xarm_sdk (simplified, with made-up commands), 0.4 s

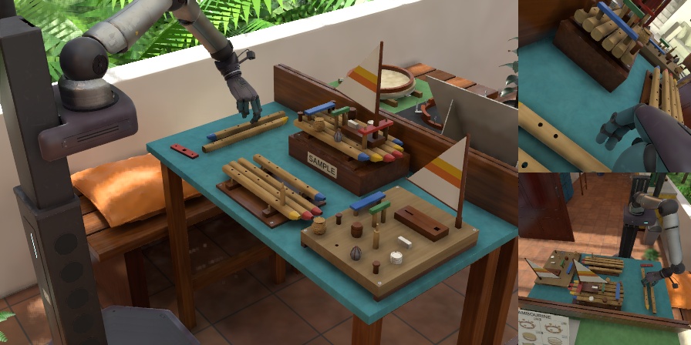R 628 119 68, 0 0 -100, 6 -100 0, 34, tips 15 22 125, 24 71 125, 6 71 125, -10 41 66, -22 39 60. Base. Camera -477 -1471 986, 50 70 -50, 80 -59 -3
arm.set_servo_cartesian([628.0, 118.8, 67.9, 179.8, 0.0, 3.3])
arm.set_gripper_position(299)
arm.move_thumb(15.1, 22.4, 124.7)
arm.move_index(24.0, 71.0, 125.4)
arm.move_middle(6.3, 71.3, 125.1)
arm.move_ring(-10.0, 40.7, 65.6)
arm.move_little(-21.6, 38.8, 59.9)
base.move(0.0, 0.0, 0.0)

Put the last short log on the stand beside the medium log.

arm.set_servo_cartesian([653.8, 164.6, 51.3, 179.8, 0.1, -1.7])
arm.set_gripper_position(298)
arm.move_thumb(15.0, 22.5, 124.7)
arm.move_index(24.0, 70.5, 125.7)
arm.move_middle(6.2, 71.4, 125.2)
arm.move_ring(-10.0, 40.7, 65.2)
arm.move_little(-21.4, 38.8, 59.9)
base.move(-0.1, -0.2, 0.0)
